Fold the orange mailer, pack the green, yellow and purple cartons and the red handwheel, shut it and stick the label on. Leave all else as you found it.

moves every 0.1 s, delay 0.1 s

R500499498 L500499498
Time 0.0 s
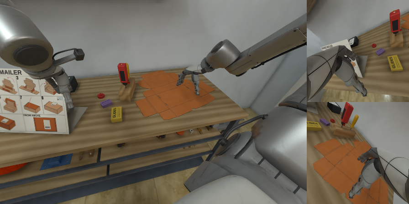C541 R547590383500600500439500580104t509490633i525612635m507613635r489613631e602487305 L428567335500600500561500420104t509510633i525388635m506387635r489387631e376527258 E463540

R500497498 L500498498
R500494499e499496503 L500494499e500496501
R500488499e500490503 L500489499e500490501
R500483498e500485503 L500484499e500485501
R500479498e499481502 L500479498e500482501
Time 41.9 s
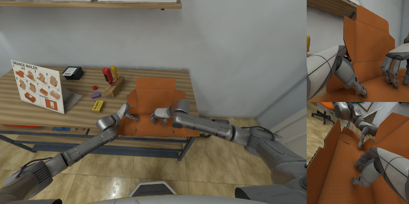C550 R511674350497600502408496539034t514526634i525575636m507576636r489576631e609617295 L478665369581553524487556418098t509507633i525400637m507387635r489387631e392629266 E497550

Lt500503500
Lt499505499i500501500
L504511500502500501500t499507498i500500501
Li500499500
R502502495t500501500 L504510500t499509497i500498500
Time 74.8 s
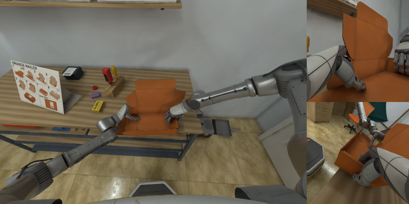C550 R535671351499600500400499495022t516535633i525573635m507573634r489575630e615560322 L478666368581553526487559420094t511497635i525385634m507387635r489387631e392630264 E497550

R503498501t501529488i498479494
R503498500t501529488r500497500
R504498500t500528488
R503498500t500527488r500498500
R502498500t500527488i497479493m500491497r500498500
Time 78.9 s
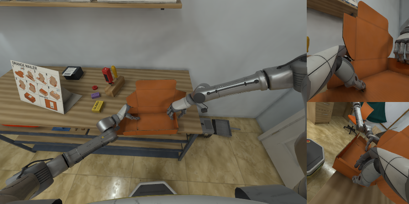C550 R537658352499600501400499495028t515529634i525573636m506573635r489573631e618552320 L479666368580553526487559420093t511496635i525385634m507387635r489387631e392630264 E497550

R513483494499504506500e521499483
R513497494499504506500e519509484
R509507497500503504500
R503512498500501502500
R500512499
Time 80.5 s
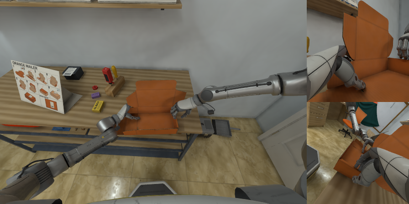C550 R541656351489599502401489500028t515529634i525574635m506571633r489573631e627555313 L479666368580553526487560421092t511495635i525385634m507387635r489387631e393630265 E497550

R503502499t499497500i500502500m500511506r499503500
R502486499i500501499m500512506
R495480499499502498500e495479504
R486485499499505498500m500500499e487474512
R480494500500508499500m500495497e479477518
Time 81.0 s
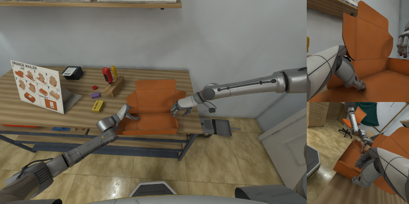C550 R540651350491600501400491502037t515526634i525576635m506582639r488576631e625547314 L478666368580554526486559420093t511495635i525385634m507387635r489387631e392630264 E497550

R477497499500508499500m500495497e482489515
R473498495499508500500m500497498e498519502 Le503501500
R463501493500511500500e511558490
R458505496501515500500e506578488
R463516503501514501500e495572492
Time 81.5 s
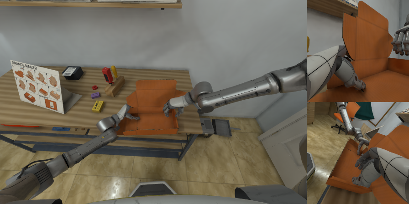C550 R527650348493600500402493517034t514526634i525576635m506576635r488576631e623554316 L479666368580553526487559421093t511495635i525385634m507387635r489387631e393630264 E497550

R472530506501510501500
R483542506
R492545506 Li500496498
R497536504
R500525502
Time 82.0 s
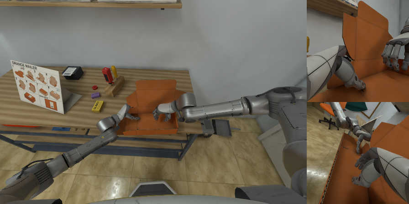C550 R514668351493600501405493531034t514526634i525576635m506576635r488576631e615585314 L479666368580553526487559421093t511495635i525386634m507387635r489387631e392630264 E497550

R501519500501501500500
R501517499
R501513499
hold
R501513500
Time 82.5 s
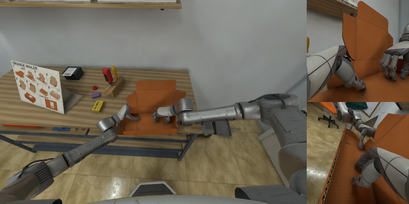C550 R514674353494600502405494531035t514525633i525576635m506576635r488576631e614588315 L478666368580553526486560421092t511495635i525386634m507387635r489387631e393630265 E497550

hold
Rt500501501 Li501495497
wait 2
Rt500501502
hold
Li501496498
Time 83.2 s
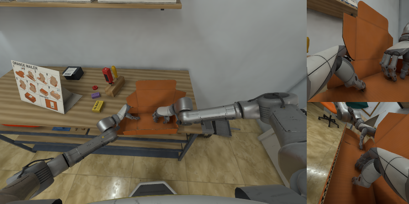C550 R514673353495600502405495531035t514526634i525576635m506576635r488576631e614588315 L479666368580553526486560421093t511495635i525385634m507387635r489387631e393630265 E497550

hold
hold
hold
Li500496498
Rt500501500
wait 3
L502503499
L503498500499497500500i500495497
L505491502498495500500
R502513499 L507486502498494500500t499507499
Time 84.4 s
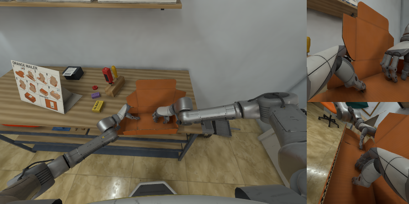C550 R514673352496600502405495531035t514525634i525576635m506576635r488576631e614588315 L479665369580554528489559420097t510500634i525386634m507387635r489387631e394631264 E497550

L505483502497494500500t499504500i500499499m500503500r500502500
L498482498494496496500t499504500i500503501
L489480496493498492500t500501500
L485480494492498491500i500504500m500503500r500503500
L484479494492498490500t500494501i500501500r500505500
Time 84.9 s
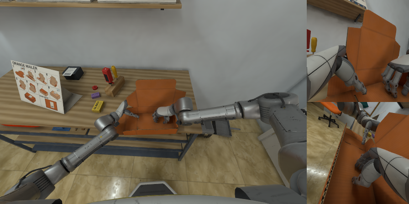C550 R514673352495600502405495531034t515526634i525576635m506576635r488576631e614588315 L476654368583549528500550413098t509506634i525392636m507390635r489389631e393633257 E497550

L484480495492499490500t500500499i500496499r500501500
L484480496492499490500t500498500m500504501r500502500
L485481497491499490500t500498499m500505500r500504500
L486482498491500490500t500494501i500502500m500503500
L489484502492501490500t500500499i501500500r500501500
